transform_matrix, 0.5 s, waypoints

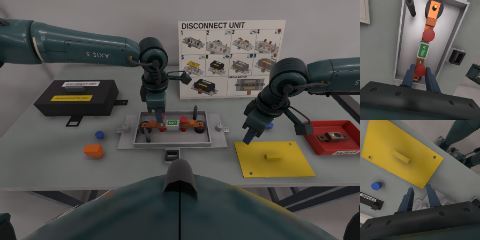R 366 -217 72, 0 0 -100, -70 71 0, 32. L 443 66 80, 0 2 -100, -100 -3 0, 26. Base. Head 0 50. Camera 106 0 458, 64 0 -77, 0 -100 0
right matrix: -0.714 -0.700 -0.003 0.366 -0.700 0.714 -0.005 -0.217 0.005 -0.001 -1.000 0.072; gripper: 0.032
left matrix: 0.031 -1.000 0.000 0.443 -0.999 -0.031 0.017 0.066 -0.017 -0.001 -1.000 0.080; gripper: 0.026
base: 0.000 0.000 0.000
head: -0.001 0.873

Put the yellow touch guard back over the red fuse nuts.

right matrix: -0.026 -1.000 -0.001 0.333 -1.000 0.026 0.003 -0.299 -0.003 0.001 -1.000 0.044
left matrix: 0.030 -1.000 0.002 0.443 -0.999 -0.030 0.015 0.066 -0.015 -0.003 -1.000 0.080; gripper: 0.017
base: 0.001 0.000 0.000
